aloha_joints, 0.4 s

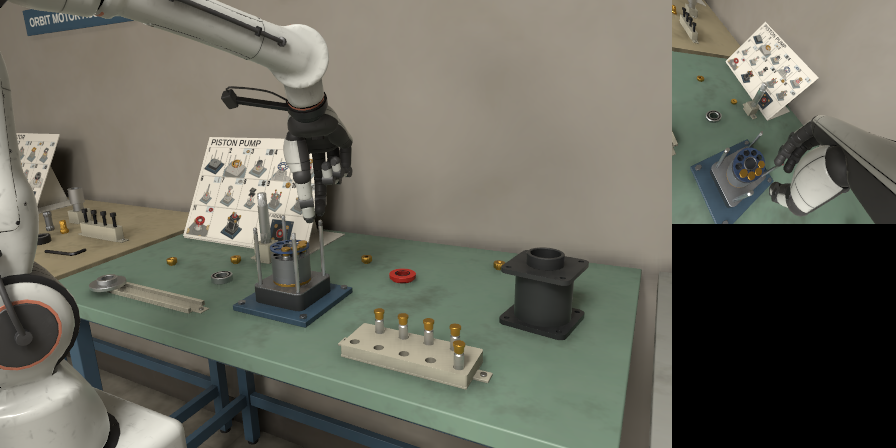R joints 19 -3 112 16 56 -74, 566 -69 195, -2 -3 -100, 92 40 -3, 26, tips 21 42 177, 34 90 178, 9 90 178, -14 57 93, -31 56 84. Torso joints 406. Base. Camera -209 -585 432, 82 49 -28, 50 -86 -5
[0.329, -0.060, 1.950, 0.278, 0.977, -1.287, 0.19, 0.021, 0.042, 0.177, 0.034, 0.090, 0.178, 0.009, 0.090, 0.178, -0.014, 0.057, 0.093, -0.031, 0.056, 0.084, 0.406, 0.000, 0.000, 0.000]

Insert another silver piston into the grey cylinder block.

[0.515, -0.117, 2.051, 0.293, 0.881, -1.183, 0.19, 0.021, 0.042, 0.177, 0.034, 0.090, 0.178, 0.009, 0.090, 0.178, -0.014, 0.057, 0.094, -0.031, 0.056, 0.084, 0.406, 0.000, 0.000, 0.000]
